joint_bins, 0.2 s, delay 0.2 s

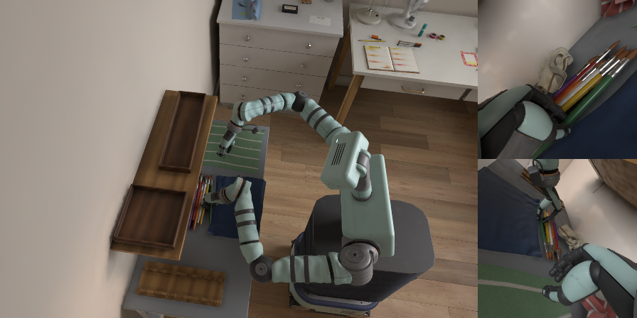R joints 82 74 -43 94 121 -75 4, 631 -221 867, 4 5 -100, 59 81 7, 16, tips 13 25 104, 18 53 105, 4 54 106. L joints 93 30 -54 89 70 -114 110, 663 4 814, 11 1 -99, -99 -10 -11, 7, tips 13 -28 105, 18 -48 106, 3 -49 105. Torso joints 85. Base. Camera 523 629 2111, 3 -55 -83, -99 -12 4

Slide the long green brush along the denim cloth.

128 128 128 128 128 128 128 51 128 128 128 128 128 128 128 128 128 131 128 130 129 132 124 129 0 128 128 128 128 128 128 128 128 128 128 128 128 128
